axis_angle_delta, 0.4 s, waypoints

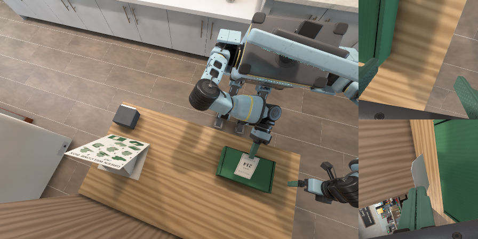R 524 -25 1000, 90 -9 -43, -43 -3 -90, 0. L 598 214 973, 3 -10 -99, 3 99 -9, 110. Base. Camera 699 -256 1771, -32 -16 -94, -27 96 -7

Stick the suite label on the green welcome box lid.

right position: 0.5 0.4 -1.0; rotation: 0.70 -0.53 0.48 4.6; gripper: 0.0
left position: 0.0 0.0 0.0
base: 0.0 0.0 0.0
